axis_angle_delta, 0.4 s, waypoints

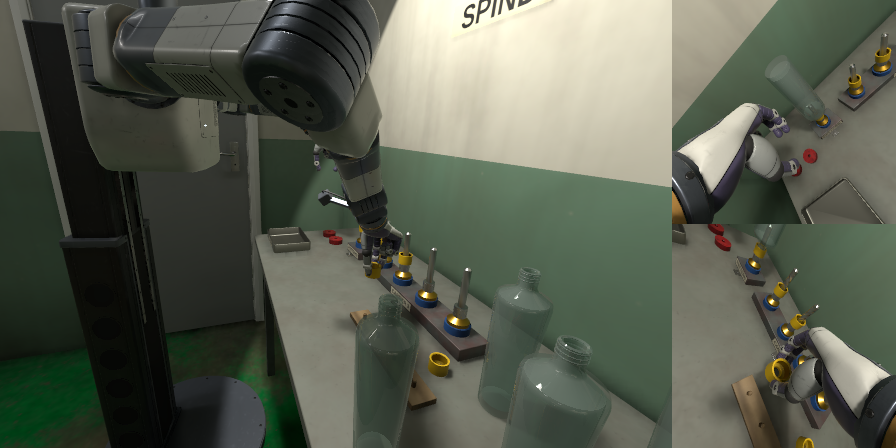R 502 -113 860, 1 2 -100, 65 76 2, 31, tips 15 22 124, 24 68 125, 6 67 125, -10 41 57, -22 41 52. L 440 340 1033, 0 0 -100, -100 0 0, 44, tips 16 -17 124, 24 -76 125, 6 -77 125, -10 -40 66, -21 -39 59. Base. Camera 304 -748 1166, 15 94 -30, 99 -15 4

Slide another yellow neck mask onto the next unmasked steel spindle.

right position: 10.2 0.4 6.8; rotation: -0.02 -0.02 -1.00 18.9; gripper: 1.6; thumb: 0.1 1.7 -0.4; index: -0.1 -1.0 -0.2; middle: 0.0 -0.8 -0.3; ring: 0.0 0.2 -0.1; little: 0.0 0.1 -0.1
left position: 0.0 0.0 0.0; rotation: -0.08 -0.48 -0.87 0.8; thumb: 0.0 0.0 0.0; index: 0.0 0.0 0.0; middle: 0.0 0.0 0.0; ring: 0.0 0.0 0.0; little: 0.0 0.0 0.0
base: 0.0 0.0 0.0
